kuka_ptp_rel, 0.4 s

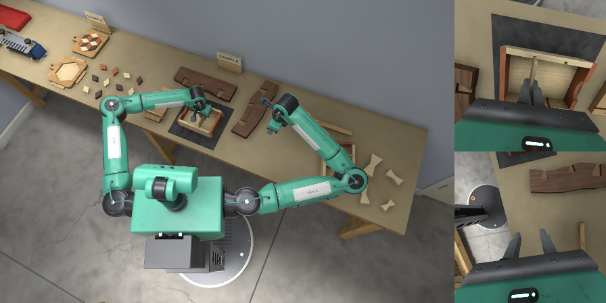R joints 102 81 -72 125 -68 102 -16, 409 -369 1102, 8 17 -98, 90 -43 0, 41. L joints 100 12 -107 89 -80 76 -131, 580 -28 906, 0 1 -100, 44 90 1, 5. Torso joints 578. Base. Camera -155 -253 2204, 38 7 -92, 0 -100 -7

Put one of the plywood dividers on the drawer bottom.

L: PTP_REL {A1 -0.53, A2 -0.06, A3 -0.29, A4 -0.03, A5 -0.51, A6 -0.44, A7 0.11}
L: GRIP(0.0)
